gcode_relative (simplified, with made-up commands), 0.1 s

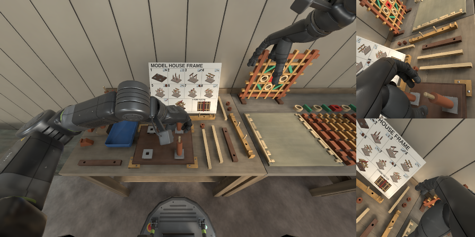R 472 -272 1162, 0 0 -100, 99 17 0, 96, tips 15 -12 123, 23 106 124, 6 106 125, -10 40 66, -21 39 60. L 354 -2 984, 3 -1 -100, -56 83 -2, 42, tips 15 -19 124, 24 -75 125, 6 -75 125, -10 -40 66, -22 -39 59. Base. Head 0 45. Camera 106 -2 1348, 66 0 -75, 0 -100 0

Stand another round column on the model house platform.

T2 G91 G1 X6.8 Y11.3 Z14.5 A0.0 B0.2 C1.9 S42.0
